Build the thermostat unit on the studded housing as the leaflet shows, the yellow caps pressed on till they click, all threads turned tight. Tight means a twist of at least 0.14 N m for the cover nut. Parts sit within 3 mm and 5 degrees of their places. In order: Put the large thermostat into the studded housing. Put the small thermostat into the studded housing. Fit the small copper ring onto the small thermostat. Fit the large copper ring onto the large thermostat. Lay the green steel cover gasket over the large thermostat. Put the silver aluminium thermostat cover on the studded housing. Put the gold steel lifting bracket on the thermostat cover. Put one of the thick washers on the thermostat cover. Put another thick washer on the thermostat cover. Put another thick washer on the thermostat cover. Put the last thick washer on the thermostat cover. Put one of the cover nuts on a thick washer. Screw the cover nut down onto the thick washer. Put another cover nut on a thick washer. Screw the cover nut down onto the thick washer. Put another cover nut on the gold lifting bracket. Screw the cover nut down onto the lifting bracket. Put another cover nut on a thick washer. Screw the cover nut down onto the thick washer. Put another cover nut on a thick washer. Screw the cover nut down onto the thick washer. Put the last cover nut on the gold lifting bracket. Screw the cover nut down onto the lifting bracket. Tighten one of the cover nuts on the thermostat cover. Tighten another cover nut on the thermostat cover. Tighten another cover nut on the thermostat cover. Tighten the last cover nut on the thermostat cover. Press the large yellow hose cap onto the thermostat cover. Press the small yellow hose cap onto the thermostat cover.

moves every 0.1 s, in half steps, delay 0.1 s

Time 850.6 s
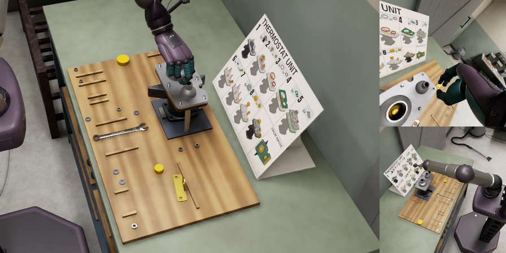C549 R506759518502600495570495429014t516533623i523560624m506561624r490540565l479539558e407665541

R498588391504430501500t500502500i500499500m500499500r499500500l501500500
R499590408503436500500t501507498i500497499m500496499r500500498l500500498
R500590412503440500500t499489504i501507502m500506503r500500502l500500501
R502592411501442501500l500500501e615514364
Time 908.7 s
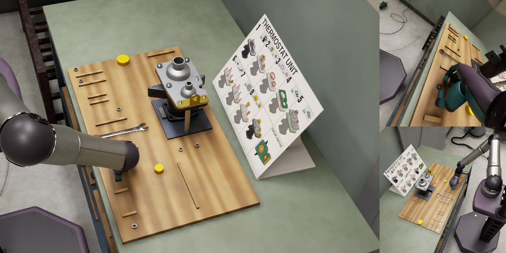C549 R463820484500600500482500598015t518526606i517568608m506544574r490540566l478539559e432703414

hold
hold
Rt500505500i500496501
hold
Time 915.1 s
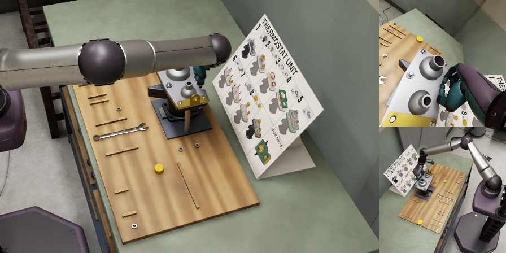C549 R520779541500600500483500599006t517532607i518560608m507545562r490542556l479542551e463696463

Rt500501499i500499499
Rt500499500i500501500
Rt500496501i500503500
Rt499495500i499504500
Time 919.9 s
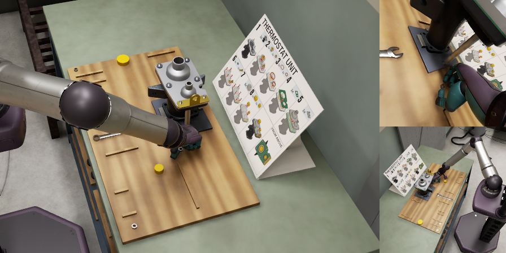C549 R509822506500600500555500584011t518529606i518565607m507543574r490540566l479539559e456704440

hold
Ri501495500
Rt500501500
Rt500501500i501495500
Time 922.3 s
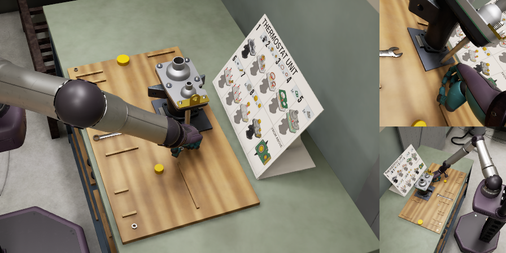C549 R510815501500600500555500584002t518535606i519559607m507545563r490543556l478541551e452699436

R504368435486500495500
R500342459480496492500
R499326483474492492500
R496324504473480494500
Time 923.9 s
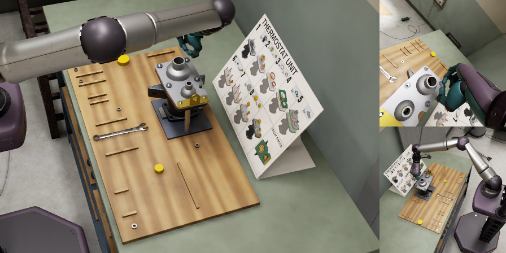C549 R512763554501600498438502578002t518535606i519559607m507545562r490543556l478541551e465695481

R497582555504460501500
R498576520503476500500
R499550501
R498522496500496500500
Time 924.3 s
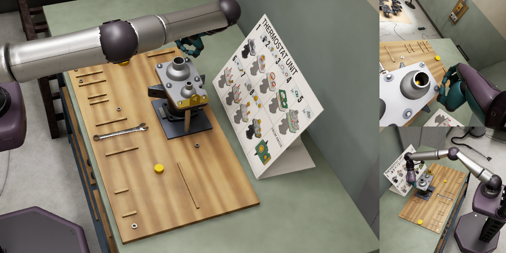C549 R512776562500600500424500566002t518535606i519559607m507545562r490543556l478541551e467707493

hold
hold
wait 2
R497500497501500499500
hold
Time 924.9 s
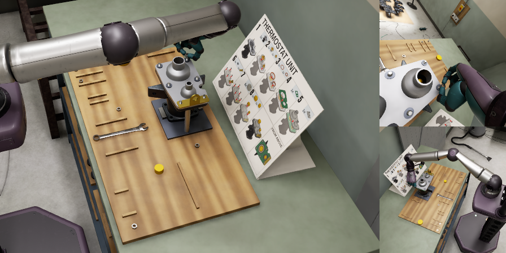C549 R512776561500600500424500565002t518535606i519559607m507545562r490543556l478541551e468708493

R498502496
R500504497
R500506497
R499506499
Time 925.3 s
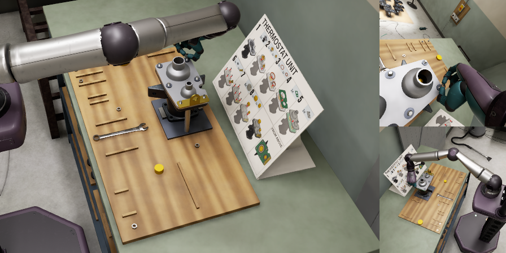C549 R512777561500600500424500565002t518535606i519559607m507545562r490543556l478541551e468708492

R497506497
hold
hold
hold
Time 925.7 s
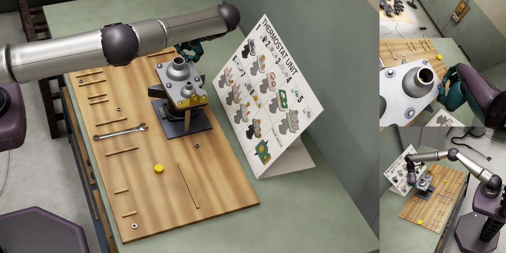C549 R512778561500600500424500565002t518535606i519559607m507545562r490543556l478541551e468708492

R499498499
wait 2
Rt501502499i500497499
Rt501500500i500499500
Rt500498500i500502500
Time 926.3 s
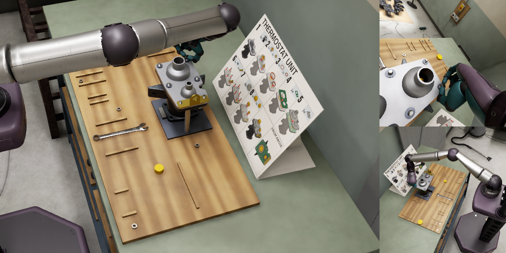C549 R512778561500600500424500565003t518534606i519559607m507545562r490543556l478541551e468708492

Rt500496501i500504500
hold
Rt499498500m500499504r500499502l500499501
Ri499501500m500499506r500498506l500498505
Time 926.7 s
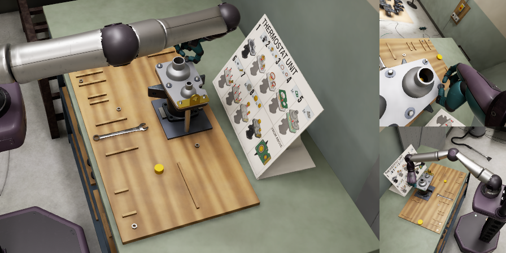C549 R512778561500600500424500565008t518531607i519562607m507545563r490543556l478541551e468708492

Ri499501500r500498504l500499504
R496502502500508500500t500499500m500500506r500497504l501499506
R492506509500520500500m500500506r500498504
R486508509500526500500l501499504
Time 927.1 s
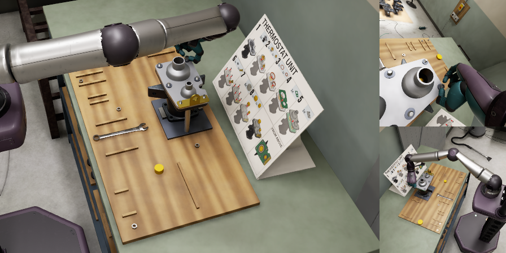C549 R512779562500600500427500568008t517531606i518564608m507544571r490539562l479539557e468708491

R476506502l500500502
R484504488r500500502
R502502472500502500500r500501501
R518500473t500502500r500501501
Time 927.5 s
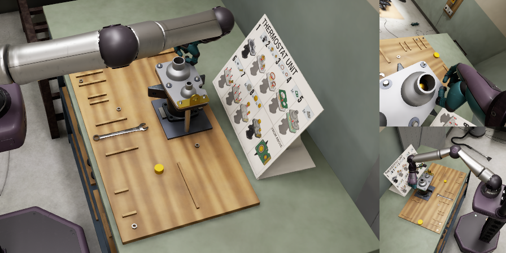C549 R510780561500600500433500574010t518529607i518564608m507544574r490539565l478539559e467705487

R525498488t500501500r500501501
R523498505
R523498513
R515498519
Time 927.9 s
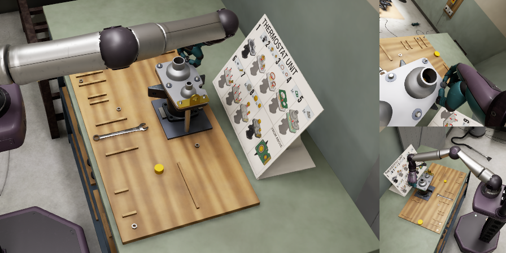C549 R514779560500600500433500574009t518531606i517566608m507544574r490540566l478539559e468708489

R492500529
R474500528i500497499
R469498509i500499500
R473496491
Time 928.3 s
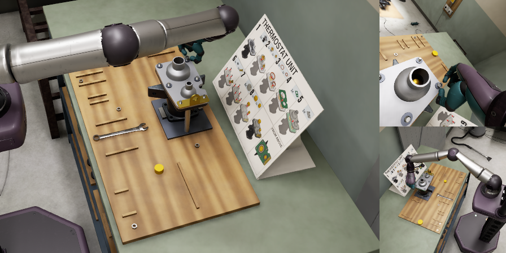C549 R513780564500600500433500574009t517530606i518563608m507544574r490540566l478539559e468708492

R473498482e500488465
R481498477e499492466
R500498467t503501499
R519498471t502502499
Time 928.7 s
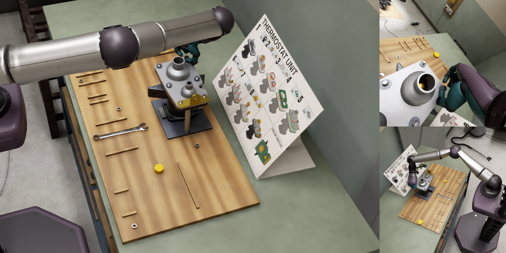C549 R510780561500600500433500574009t517530607i518563608m507544574r490540566l478539559e468705486

R525498488
R523500505
R524498515t499500500
R518500519
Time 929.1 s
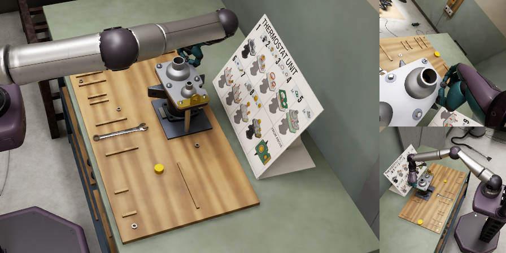C549 R514779560500600500432500574009t518531606i517566609m507544574r490540566l478539559e468708489

R494500530
R475498526i500497499
R469498509
R473496491i500499500
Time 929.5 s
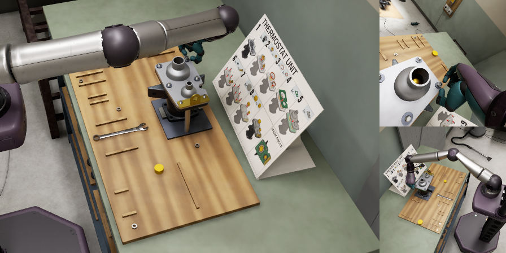C549 R513780564500600500433500574008t517531606i518563608m507544574r490540566l478539559e468709492

R473498482t501500500i500501500
R481498477i500501500
R500498467
R519498471t502501499
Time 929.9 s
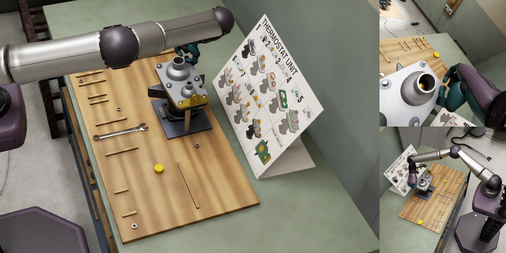C549 R510780561500600500433500574010t517529607i518564608m507544574r490540566l478539559e468705487

R526498486
R524500506t500501500
R524498515t499500500
R516500521i500497500
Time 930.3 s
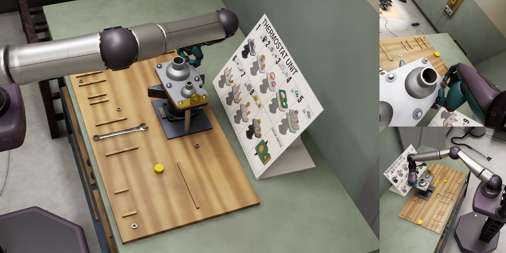C549 R514779560500600500432500574010t518531606i518567608m507544574r490540566l478539559e468708489

R492500529i500496499
R474498525
R469498509
R473496491i500501500
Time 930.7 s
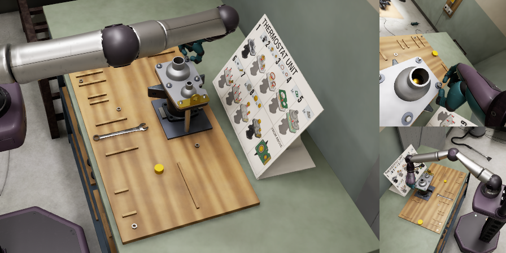C549 R512780564500600500433501574009t517530606i518563608m507544574r490540566l478539559e468707491

R474498484i500501500
R481498477
R502498466t503502499
R517498470
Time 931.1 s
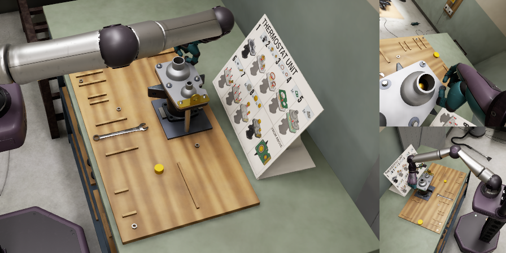C549 R510780561500600500433500574010t517530607i518564608m507544574r490540566l478539559e467705486

R526500486
R521500509t499500500
R520500522t499500500
R519498521i500497500
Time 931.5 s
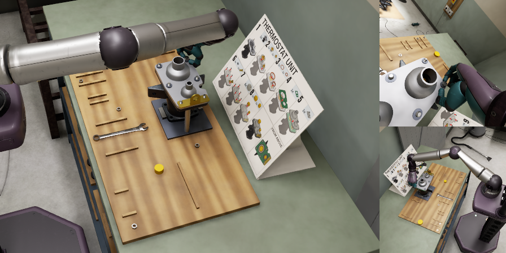C549 R514779561500600500433500574010t518531606i518566608m507544574r490540566l478539559e468708490

hold
hold
hold
Ri500501500
hold
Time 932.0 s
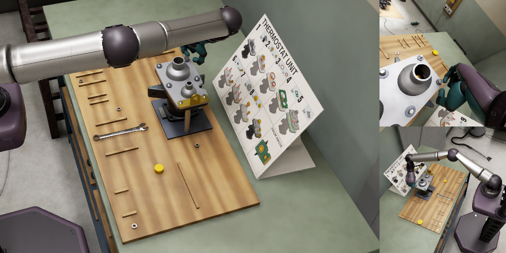C549 R515780562500600500433500574008t517531606i518564608m507544574r490540566l478539559e468709492

R497500500
R485500508
R471500514
R468498508
R473498497500498500500
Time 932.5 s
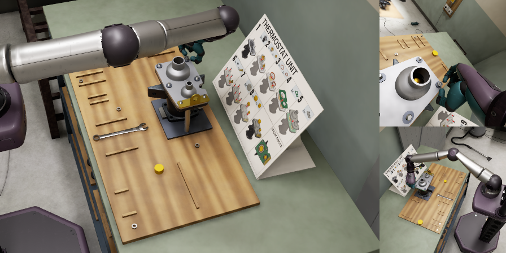C549 R512780564500600500433501574009t517530606i518564608m507544574r490540566l478539559e468707491

R476498488
R473500485t502500500
R488498475
R509500467t503501499
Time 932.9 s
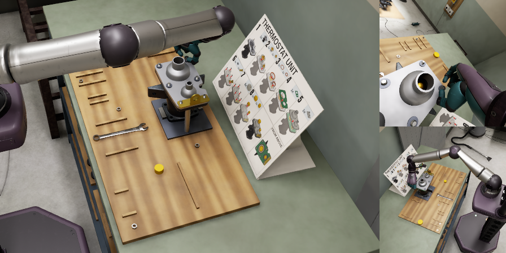C549 R510780562500600499432501574010t516529607i518564608m507544574r490540566l478539559e467705488

R523498478t502502499
R525500496t501501500
R522500512t499500500
R522498518
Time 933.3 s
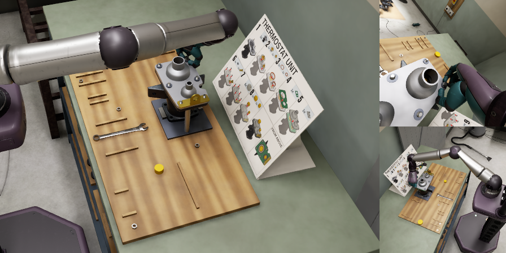C549 R513780559500600500432500573009t519531607i518565608m507544574r490540566l478539559e468706487

R504500525i500498499
R483500530i500497499
R471498519
R470496499e501490476
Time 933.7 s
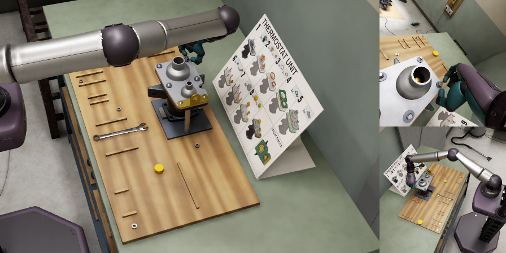C549 R513780564500600500432500573009t517530606i518564608m507544574r490540566l478539559e468708492

R474498484e500488465
R475498480e499488466
R491498472t503502499i500501500
R510498469t503503499
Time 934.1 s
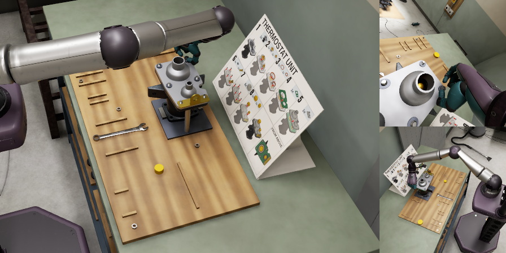C549 R510780562500600500432501573011t516528607i518563608m507544574r490540566l478539559e468706488

R523498478
R524500498
R522500512t499500500
R522498518i500499500
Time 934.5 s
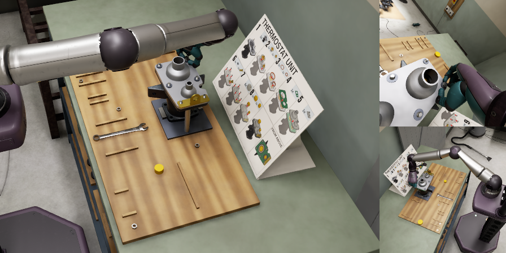C549 R513780560500600500432500573009t518531606i518566608m507544574r490540566l478539559e468708488

R504498525i500498500
R483498530i500497500
R469498518
R472498498
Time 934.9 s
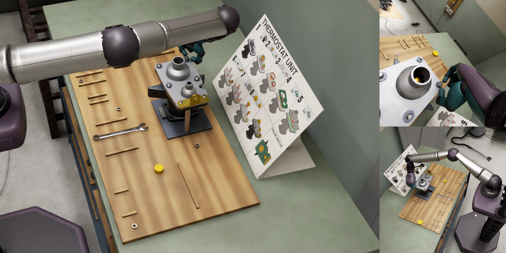C549 R512780564500600499432500573009t517530606i518563608m507544574r490540566l478539559e468708492

R474498484
R474498481t502501500
R489498473
R510498469t503502499
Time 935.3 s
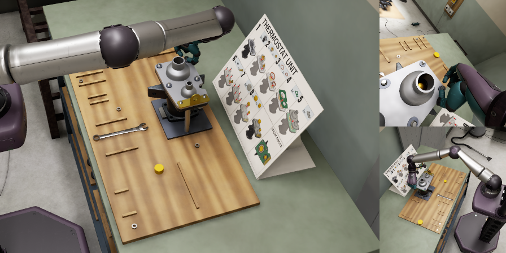C549 R510780561500600500432500573010t517529607i518563608m507544574r490540566l478539559e467705487

R523500478t502503499
R525500496t501501500
R522500512
R523498516t499499500
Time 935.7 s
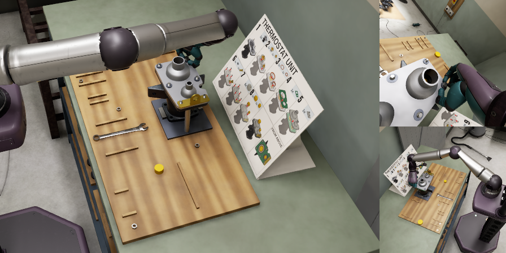C549 R512780559500600500432500573009t518531607i518564608m507544574r490540566l478539559e468707487

R506500525i500499499
R483500530i500498499
R471498519
R470496499
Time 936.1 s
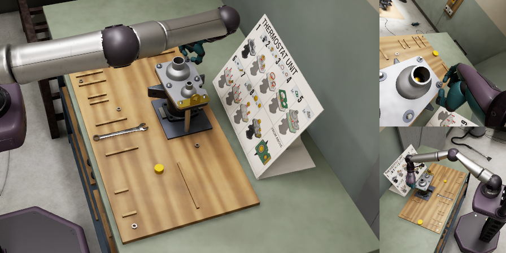C549 R512780564500600499432500573009t517530607i518564608m507544574r490540566l478539559e468708492

R474496484
R474498481
R489498471t503502499
R510498466
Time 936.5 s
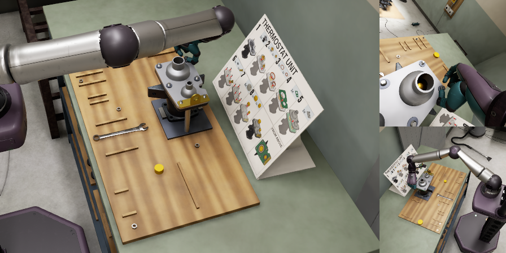C549 R510780561500600500432500573010t517529607i518563608m507544574r490540566l478539559e467705487

R523500478t502502498
R524500498t500501500
R519500518t499500500
R522500523i500499500
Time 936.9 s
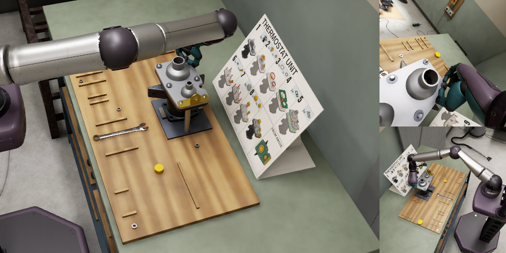C549 R512780560500600500432500573009t518531606i517565608m507544574r490540566l478539559e468706487

R516500518t500499500
Ri500498499
hold
hold
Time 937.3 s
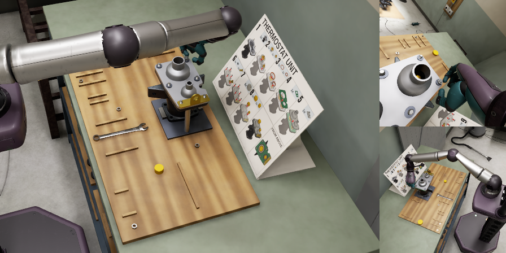C549 R515780562500600500432500573009t518530606i518563608m507544574r490540566l478539559e468709493

hold
R485498505
R473496511501500499500
R469496507
R473496497501498499500
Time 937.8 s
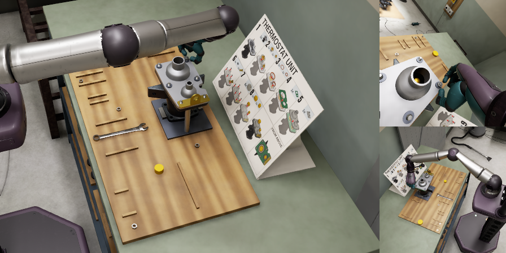C549 R512780564501600500432501573009t518530606i518563607m507544574r490540566l478539559e468707491

R476498488
R474498484501498501500
R491500475t501502499
R510500469
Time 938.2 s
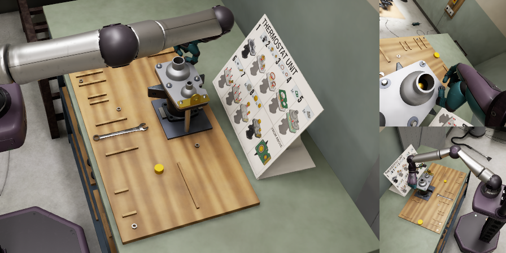C549 R509779561500600500431500573010t517529607i518563607m507544574r490540566l478539559e467704487

R525500479
R525500496
R522500512
R525500518i500499500
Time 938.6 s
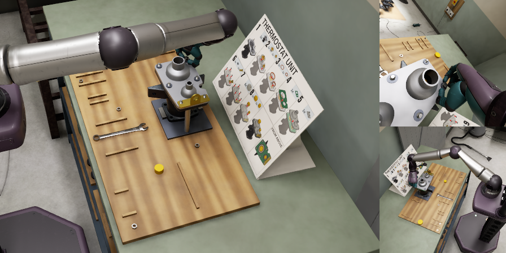C549 R513779560500600501431499573009t518531606i517566608m507544574r490540566l478539559e468707488

R505500524t500499501
R481498529i501497500
R469496518i500498500
R470496499
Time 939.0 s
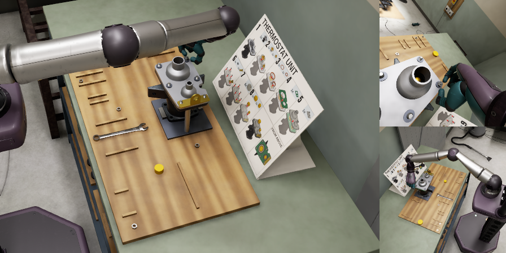C549 R513780564500600500431500573009t518530607i518564608m507544574r490540566l478539559e468708492

R474498484t500501499e501486470
R474500481i500501500e500490467
R491500472t502502499
R512500467t502503499
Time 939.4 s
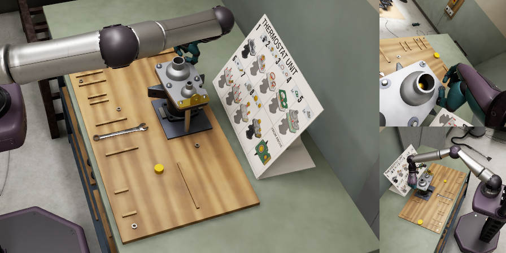C549 R509779561500600500431500573010t517529607i518564608m507544574r490540566l478539559e468705486

R525500479t502502499
R524498498t500501500
R522498515t500499500
R523498516i500498499
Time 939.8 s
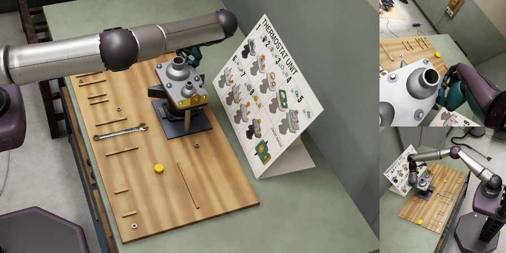C549 R513779560500600501431500573009t518531606i518566609m507544574r490540566l478539559e468707488

R504500525i500497499
R481498529i500496499
R468496519
R470496499i500499500
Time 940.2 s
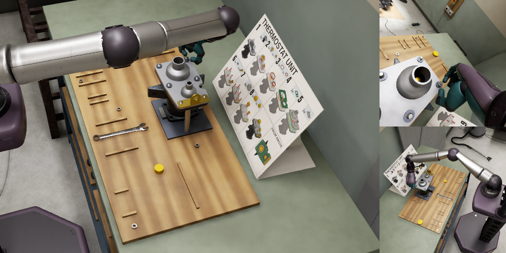C549 R512780564500600500431500573010t518529607i518563608m507544574r490540566l478539559e468708491

R474498484i500501500
R474500481t501502499
R492500473t501502499
R513500468t501503499
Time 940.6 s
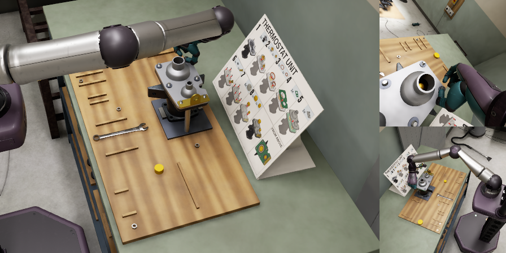C549 R509779561500600500431500573010t517529607i518564608m507544574r490540566l478539559e467705486

R525500479
R524500498t500501500
R522498512t500499500
R523498516i500498500
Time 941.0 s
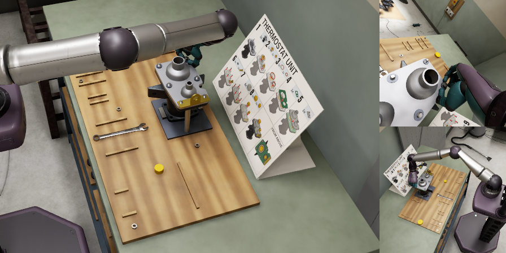C549 R513779560500600501431500573009t518531606i518566608m507544574r490540566l478539559e468707488

R504498525
R483500530i500496499
R469498518
R472498498i500499500
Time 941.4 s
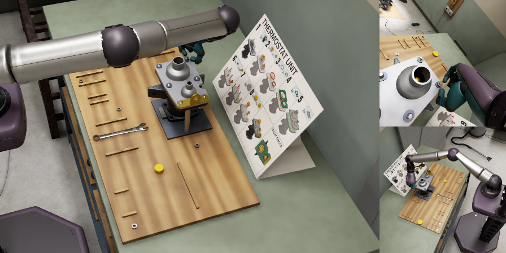C549 R512780564500600500431500573009t517529606i518563608m507544574r490540566l478539559e468708492

R474498484i500501500
R473498480
R489498473
R512500467t502502499
